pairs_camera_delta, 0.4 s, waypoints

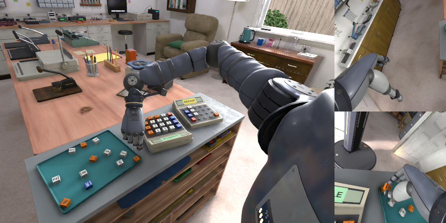R -101 120 644, -6 84 54, 11 55 -83, 6, tips 15 31 125, 15 61 126, 7 44 64, -10 41 57, -22 41 52. L -272 202 102, -6 83 55, 98 15 -13, 96, tips 15 12 123, 21 -106 124, 4 -106 125, -13 -107 122, -28 -104 102. Base. Camera 534, 6 -83 -55

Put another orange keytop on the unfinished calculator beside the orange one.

R: position x=+70 y=-29 z=+52 rotation rx=-0.7 ry=+13.5 rz=+8.5 grip=-6 thumb thumb_x=+1 thumb_y=+16 thumb_z=-5 index index_x=+2 index_y=-15 index_z=-5 middle middle_x=+0 middle_y=+1 middle_z=-1 ring ring_x=+0 ring_y=+2 ring_z=-2 little little_x=+0 little_y=+0 little_z=+0 | L: position x=+0 y=+0 z=+0 | base forward=+0 left=+0 turn_left=+0.0
